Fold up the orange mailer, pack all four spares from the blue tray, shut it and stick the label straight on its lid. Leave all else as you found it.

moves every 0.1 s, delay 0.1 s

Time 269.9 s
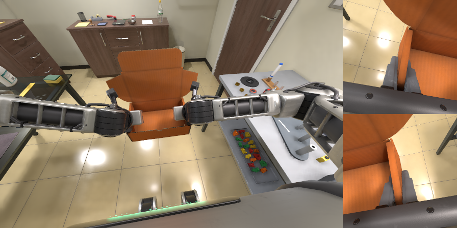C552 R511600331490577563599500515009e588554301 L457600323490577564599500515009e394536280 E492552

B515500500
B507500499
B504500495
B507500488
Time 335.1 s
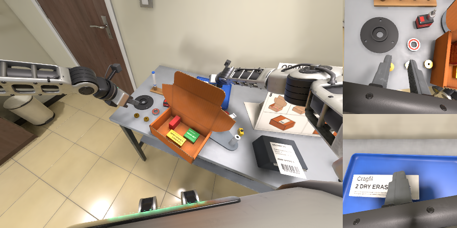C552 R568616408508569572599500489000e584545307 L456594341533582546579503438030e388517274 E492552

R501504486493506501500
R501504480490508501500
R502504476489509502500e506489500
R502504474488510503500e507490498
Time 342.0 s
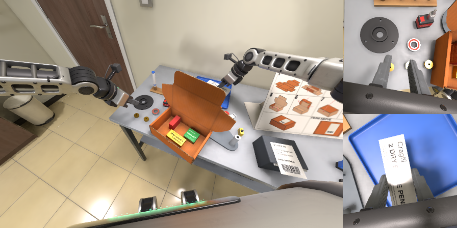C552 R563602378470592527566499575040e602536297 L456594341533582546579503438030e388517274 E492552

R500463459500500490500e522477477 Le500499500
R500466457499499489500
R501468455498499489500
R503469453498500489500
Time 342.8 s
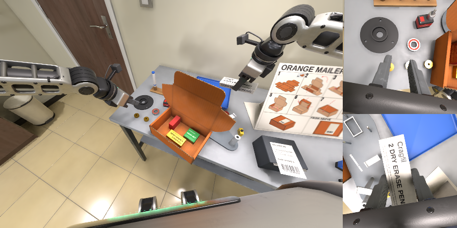C552 R565572342498597525562482576040e617524279 L456594341533582546579503438030e388517274 E492552

R499475448491500489500e501488496
R497477448490501490500
R492479447488501490500
R486482446487502490500
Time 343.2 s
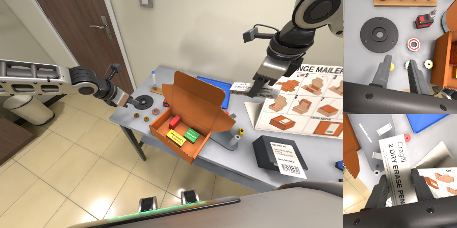C552 R565561320513598515560480578040e618519276 L456594341533582546579503438030e388517274 E492552

R477488448486502492500
R469495453486502495500e480477524
R460504462489502500500e474476526
R453512472492502504500e470481528
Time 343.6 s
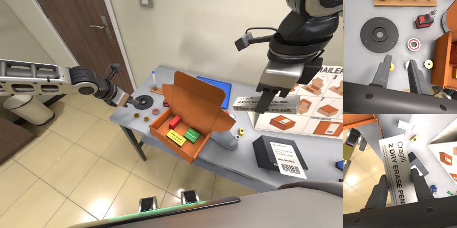C552 R556556299525597497560487579040e612512284 L456594341533582546579503438030e388517274 E492552

R449522484497501508500
R448528495501501511500
R450532505505501514500
R452535511507500516500
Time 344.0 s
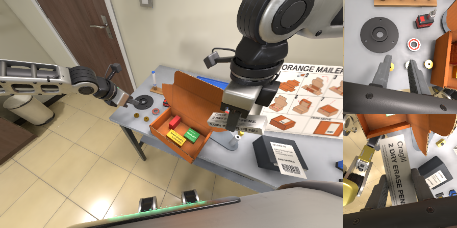C552 R536564291516598492562496578040e599507295 L456594341533582546579503438030e388517274 E492552

R455537515510499517500
R458538519512500517500
R462538522512500517500
R466538524512499517500
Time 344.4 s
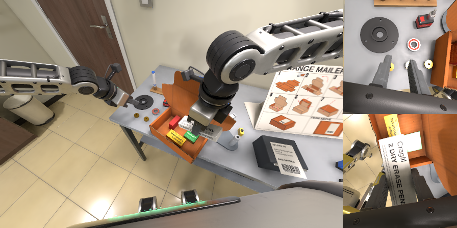C552 R518579297494600506563499578040e592515303 L456593341533582546579503438030e388517274 E492552

R470538525513499517500
R474536524512500515500
R484523515508500510500
R494509506
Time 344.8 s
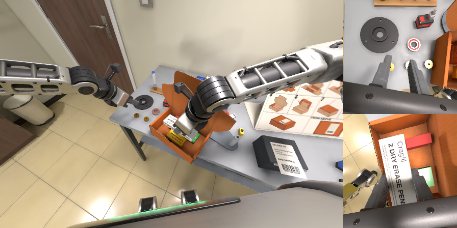C552 R505595307472593523563500578040e590528306 L456593341533582546579503438030e388517274 E492552

R499502501
hold
R500504500
R500517500
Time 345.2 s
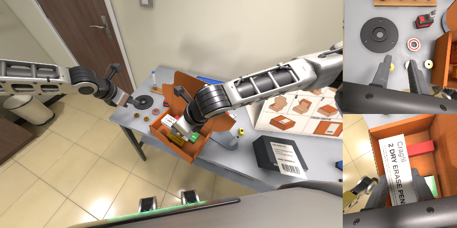C552 R503597309468591525563500578040e590530306 L456593341533582546579503438030e388517274 E492552

R499531500
R499536501
R500532500
R501525499
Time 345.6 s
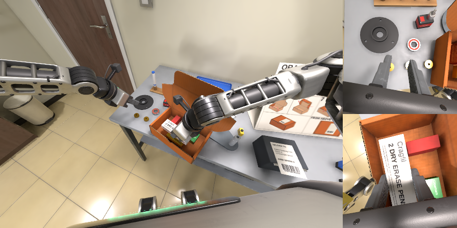C552 R503608309468591525563500578040e589537306 L456594341533582546579503438030e388517274 E492552

R501519500500500500510
R500510500500500500509
hold
R500500500
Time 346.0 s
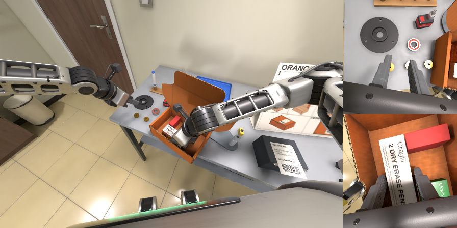C552 R503616309468591525562500578049e588543305 L456594341533582546579503438030e388517274 E492552

hold
hold
R500485500e500487502
R500469500500500500491
R502459499500502500500
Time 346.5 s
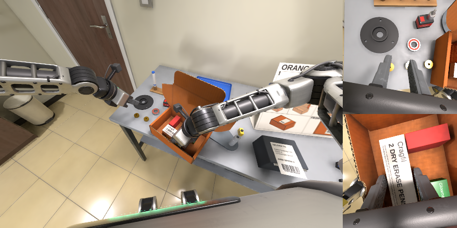C552 R503614309468591525562500578049e588541306 L456594341533582546579503438030e388517274 E492552

R504460498499505499486
R509476497498510499500
R513494496497515498500
R513502496496518498500
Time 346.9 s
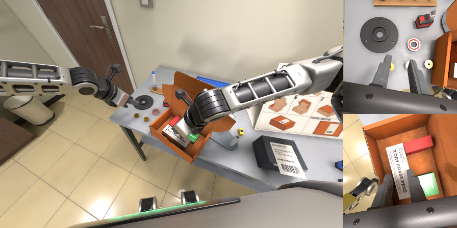C552 R505600308471592527568500573026e591533305 L456594341533582546579503438030e388517274 E492552

R510501497496519498500e496499503
R507500498497519498500
R505499499498518498500
R503498501498518498500
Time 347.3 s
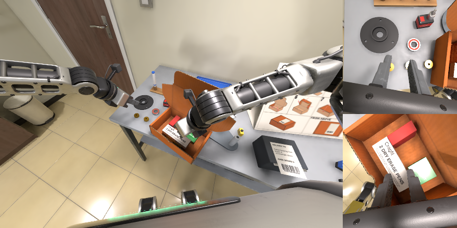C552 R510600307481594528586502552026e589533306 L456594341533582546579503438030e388517274 E492552

R502498502499519499500
R501499503499519499500
R501501503499519500500 L501500499
R501501503500519500500 L509502495501500499500
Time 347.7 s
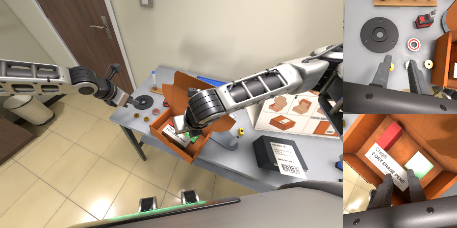C552 R511599308491595530597501526026e585535308 L456594341533582546579503438030e388517274 E492552

R502502503500518500500 L518504490501500498497
R503503503500518500500e492503503 L522504487501500498500
R504503502500519500500 L522504487501501498500
R506503501500519500500 L521504487502501497500
